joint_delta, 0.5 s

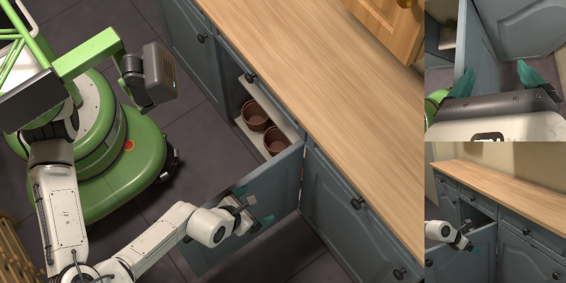R joints 28 84 -129 124 46 -21 -157, 657 311 284, -10 67 -74, 99 9 -6, 94. Torso joints 270. Camera 1064 76 1793, -38 15 -91, 56 82 -10

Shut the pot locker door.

R535435454594401453467501
